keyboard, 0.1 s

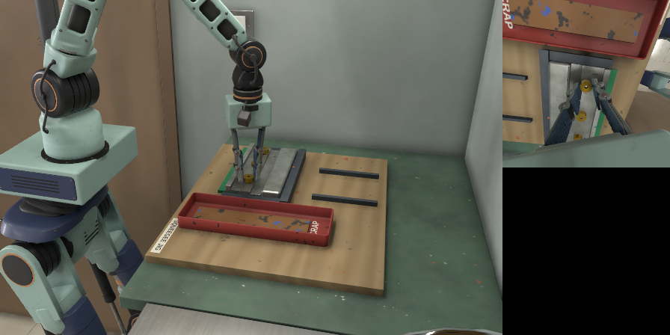R -7 566 1125, 0 100 1, -98 1 -17, 25. Base. Camera 644, 0 44 90, 100 0 0

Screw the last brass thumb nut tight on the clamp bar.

> e13 x9
